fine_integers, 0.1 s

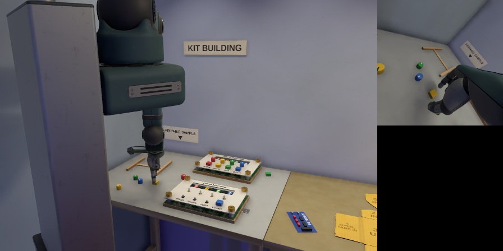R 321 396 42, 0 0 -100, 58 82 0, 27, tips 15 18 125, 15 76 125, 6 43 74. Base. Camera -223 -601 550, 56 79 -26, 81 -59 -1
32091,39560,4152,-9534,-29922,-3,2676,1489,1780,12481,1489,7567,12547,619,4345,7407,0,0,0

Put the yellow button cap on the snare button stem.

32299,39873,3837,-9552,-29926,1,2179,1589,2280,12380,1589,7067,12447,613,4345,7418,2,0,0
